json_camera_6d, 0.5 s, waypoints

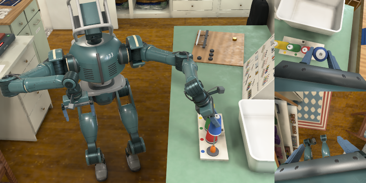R -267 113 1410, 7 77 63, -97 20 -14, 110. L 344 124 1303, 56 67 48, -11 64 -76, 44. Base. Camera 1168, -7 -77 -63
{"right": {"position": [-0.267, 0.113, 1.410], "rotation": [0.231, 0.604, -0.763, -0.971, 0.199, -0.136], "gripper": 0.110}, "left": {"position": [0.344, 0.124, 1.303], "rotation": [0.817, -0.372, -0.439, -0.113, 0.644, -0.757], "gripper": 0.044}, "base": [0.000, 0.000, 0.000]}

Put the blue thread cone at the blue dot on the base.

{"right": {"position": [-0.267, 0.112, 1.410], "rotation": [0.231, 0.604, -0.763, -0.971, 0.199, -0.136], "gripper": 0.110}, "left": {"position": [0.350, 0.180, 1.344], "rotation": [0.818, -0.374, -0.437, -0.114, 0.639, -0.761], "gripper": 0.039}, "base": [0.000, 0.000, 0.000]}
